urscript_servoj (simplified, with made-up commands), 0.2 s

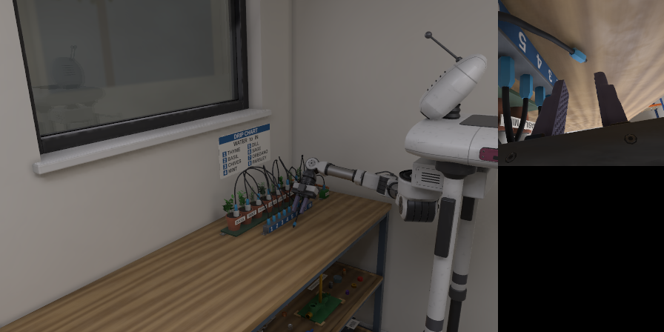R joints 61 80 -80 68 116 -92 96, 799 -150 927, -2 64 -77, -100 -5 -1, 30. Torso joints 646. Base. Camera -130 1343 1660, 60 -75 -28, -78 -62 -3
servoj([1.0647, 1.3971, -1.3878, 1.1936, 2.0301, -1.6084, 1.6738])
rq_move(186)
set_torso([0.646])
set_base([0.000, 0.000, 0.0000])

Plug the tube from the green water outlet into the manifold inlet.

servoj([1.0745, 1.3695, -1.3811, 1.2006, 2.0284, -1.5895, 1.6864])
